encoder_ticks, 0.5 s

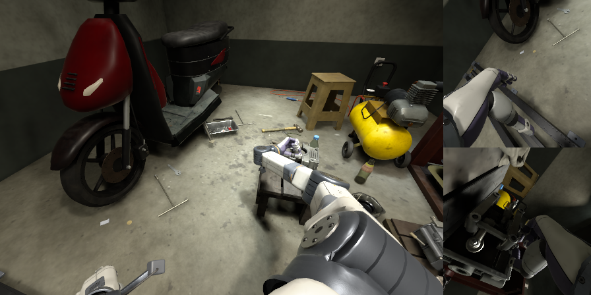R joints 22 56 -25 53 -23 -88 21, 346 -815 353, -81 -57 -10, 57 -82 1, 6, tips 17 32 107, 18 62 108, 7 43 74, -10 40 66, -21 39 59. L joints 2 -6 -42 131 -28 -105 27, 382 11 347, 0 0 -100, -100 0 0, 96, tips 15 12 123, 21 -106 124, 4 -106 125, -13 -107 122, -28 -104 102. Torso joints 160. Base. Camera 113 -61 887, 58 -56 -59, -69 -72 0
2304,2689,1766,2654,1789,1049,2284,6,17,32,107,18,62,108,7,43,74,-10,40,66,-21,39,59,2072,1982,1565,3538,1735,854,2357,96,15,12,123,21,-106,124,4,-106,125,-13,-107,122,-28,-104,102,160,0,0,2048

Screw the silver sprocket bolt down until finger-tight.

2287,2705,1787,2690,1814,1042,2283,6,17,32,107,17,62,108,7,43,74,-10,40,65,-21,39,59,2072,1982,1565,3539,1735,854,2357,96,15,12,123,21,-106,124,4,-106,125,-13,-107,122,-28,-104,102,160,0,0,2048
